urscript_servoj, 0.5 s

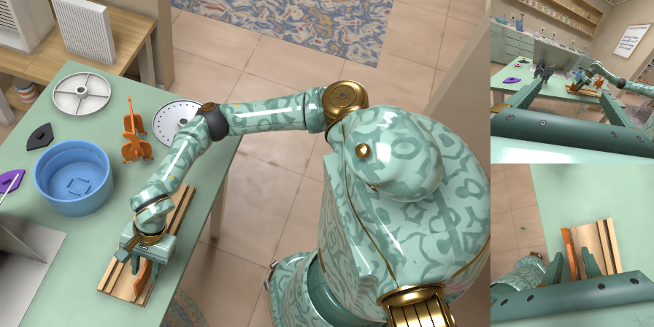R joints 83 18 -67 87 -143 100 -31, 587 -9 65, 17 32 -93, 89 -46 0, 35. L joints -13 34 75 137 -78 86 -50, 335 368 287, 74 -67 -7, -66 -74 13, 110. Torso joints 206. Base. Camera 515 379 1112, -16 -52 -84, -98 17 9
servoj([1.4439, 0.3130, -1.1646, 1.5245, -2.4968, 1.7507, -0.5450]) # right
rq_move(173) # right
servoj([-0.2321, 0.5913, 1.3140, 2.3946, -1.3690, 1.4997, -0.8655]) # left
rq_move(0) # left
set_torso([0.206])
set_base([0.000, 0.000, 0.0000])

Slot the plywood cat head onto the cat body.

servoj([1.4396, 0.3100, -1.1668, 1.5208, -2.4991, 1.7457, -0.5430]) # right
rq_move(254) # right
set_base([0.000, 0.000, 0.0001])
